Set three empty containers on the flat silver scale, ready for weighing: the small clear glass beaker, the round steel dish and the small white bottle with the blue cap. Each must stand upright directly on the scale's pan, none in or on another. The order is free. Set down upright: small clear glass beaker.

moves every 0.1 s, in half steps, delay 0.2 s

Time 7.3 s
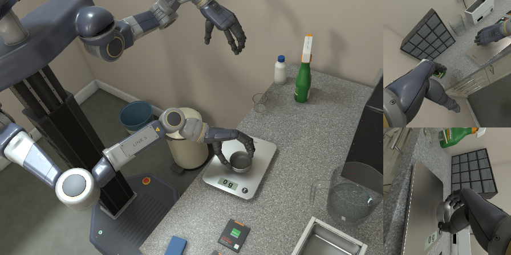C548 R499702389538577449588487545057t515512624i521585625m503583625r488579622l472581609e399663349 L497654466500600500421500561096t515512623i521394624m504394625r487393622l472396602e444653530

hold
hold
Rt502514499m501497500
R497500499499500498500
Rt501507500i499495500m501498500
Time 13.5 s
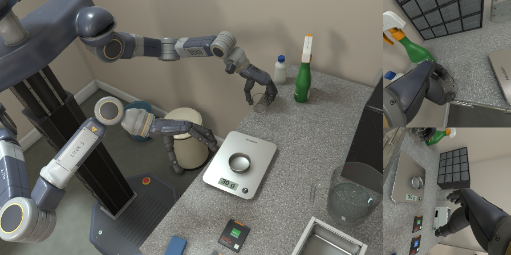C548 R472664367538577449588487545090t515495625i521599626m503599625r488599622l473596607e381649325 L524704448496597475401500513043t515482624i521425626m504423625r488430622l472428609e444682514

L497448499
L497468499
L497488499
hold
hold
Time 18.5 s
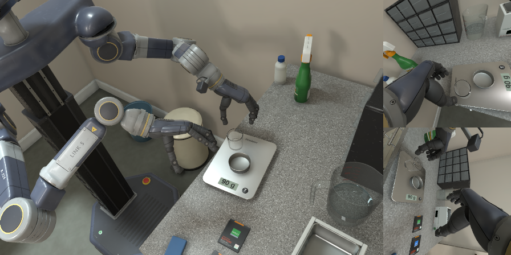C548 R472664367538577449588487545090t515495625i521599626m503599625r488599622l473596607e381649325 L505688418499597474400500505064t515493625i521414626m504413625r488414622l473411609e460676499

L551474591500476500500e485486533
L549478592500474500500i501500500e486486530
L548478593502474499500e488486526
L549476592502474499500e493484523
L549476592500474500500e496480519
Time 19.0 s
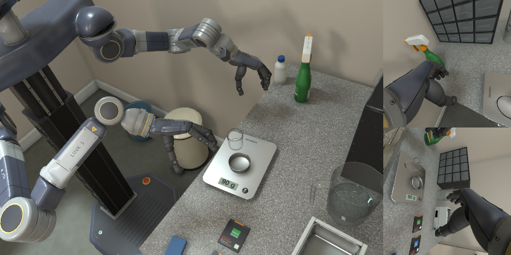C548 R472664367538577449588487545090t515495625i521599626m503599625r488599622l473596607e381649325 L520681444504596474402500482063t515493625i521414626m504414625r488414622l473411609e456672510

L549476592500476500500e497478518
L549476592502476499500e500478514
L549480592502476499500e501478513
L551484591501476497500e502478511
R497498499 L546498575501480497500e503484505
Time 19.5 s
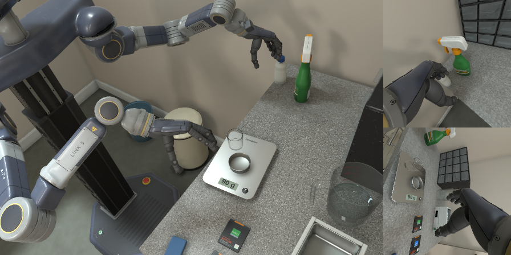C548 R472664367538577449588487545090t515495625i521599626m503599625r488599622l473596607e381649325 L535675470510597476409499459063t515493625i521414626m504414625r488414622l473411609e454667516

L535516551500486500500
L520520528500490500500
L506508510
hold
hold
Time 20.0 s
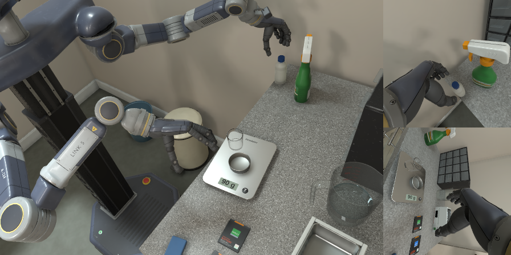C548 R473664367538577449588487545090t515495625i521599626m503599625r488599622l473596607e381649325 L545677485513597478416499446063t515493625i521414626m504414625r488414622l473411609e454664517

hold
hold
L501524494
L507552488
L509568485
L509570485t500496500i500504500m500504500r500503500l500506500e494530487
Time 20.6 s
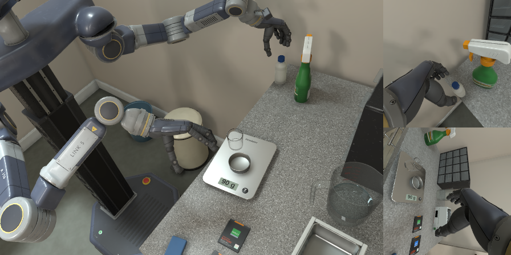C548 R472664367538577449588487545090t515495625i521599626m503599625r488599622l473596607e381649325 L545679485514597478416500446063t515493625i521414626m504414625r488414622l473411609e454665517

L506554487t500495500i500506500m500506500r500506500
L503532493i500502500m500501500l500505500
L498514497i500502500m500503500l500503500
Lt500496500i500505500m500505500r500505500l500504500
Lt500496500m500505500
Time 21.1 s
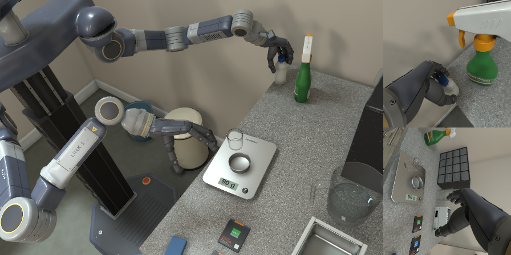C548 R473664367538577449588487545090t515495625i521599626m503599625r488599622l473596607e381649325 L548695481514597478416500446055t515488625i521419626m504418625r488419622l473417609e452673514

Lt500496500i500505500m500505500r500505500l500506500
L497498499t500496500i500506500m500505500r500506500l500506500
Lt500496500i500506500m500505500r500506499l500506500
Lt500496500i500506500m500505500r500506499l500505500
Lt500495500i500506500m500505500r500505500l500505500
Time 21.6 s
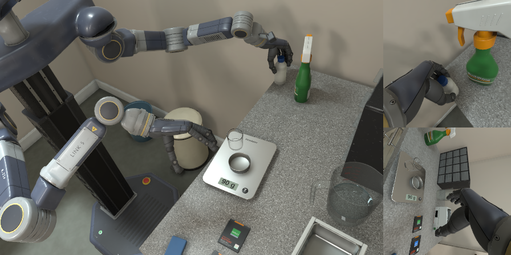C548 R472664367538577449588487545090t515495625i521599626m503599625r488599622l473596607e381649325 L548696481514597478416500446043t515483625i521426626m504425625r488426622l473425609e452673513

Lt500499500i500506500m500502500r500504500l500505500
Lt500498500i500502500r500505500l500504500
Lt500493499i499503499m500501499r500503500
Lt500488498i499504498m500502499
Lt501486497i500506498m500503499
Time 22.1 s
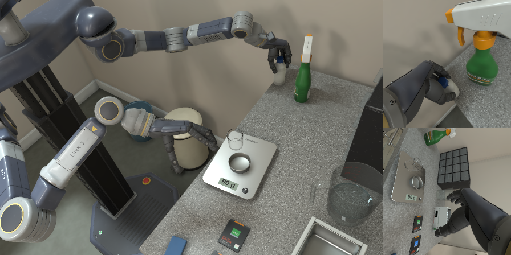C548 R472664367538577449588487545090t515495625i521599626m503599625r488599622l473596607e381649325 L548696481514597478416500446036t515482625i521432626m504429626r488434621l472433609e452673513

L498494501
L497476499i500508499m500505499r500501500l500502500
L497456499
L497448499i499508498l500501500
L496450498
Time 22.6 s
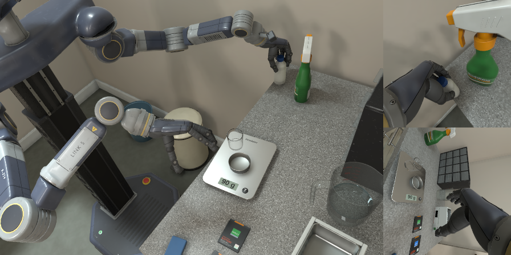C548 R472664367538577449588487545090t515495625i521599626m503599625r488599622l473596607e381649325 L548694481514597478416500446033t515479624i522431626m504428625r488436622l472434609e453672513

L496468498e509478504
L497486499
hold
hold
L486498471500504500500
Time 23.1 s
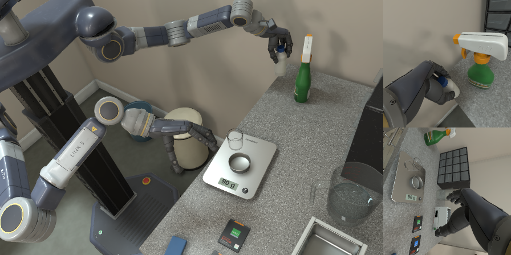C548 R472664367538577449588487545090t515495625i521599626m503599625r488599622l473596607e381649325 L548684481514597478416500446033t515479624i521432625m504429625r488436622l472435609e455667514

L476498440500510500500
L468496416502514499500
L463496405500516500500e515504479
L460496400500518500500e517502475
L460494400500518500500e519500471
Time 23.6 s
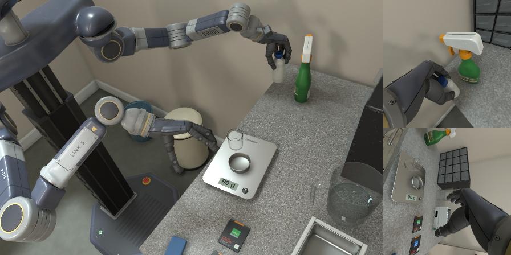C548 R472664367538577449588487545090t515495625i521599626m503599625r488599622l473596607e381649325 L544684470513597478412500452033t515479624i521432625m504429625r488436622l472435609e456669512

L460496400500518500500e523500466
L461496399500518500500e524500463
L461496399500520500500e526496459
L461494399498520501500e526494455
L461494402498520501500e525494453
